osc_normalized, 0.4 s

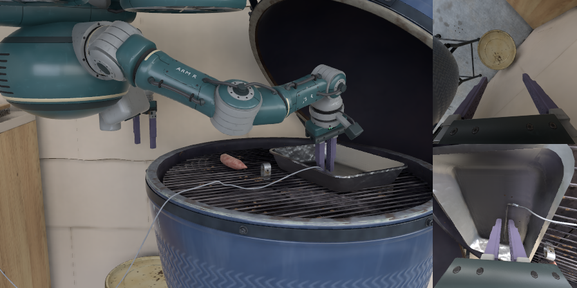R 438 -376 860, 38 22 -90, -89 36 -28, 15. L 362 260 826, 0 0 -100, 0 100 0, 80. Camera -412 -945 1142, 65 72 -22, 74 -67 0

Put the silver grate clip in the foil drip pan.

[-0.137, 0.095, 0.274, 0.083, 0.069, 0.000, 0.23, 0.000, 0.000, 0.000, 0.000, 0.000, 0.000, -1.00]
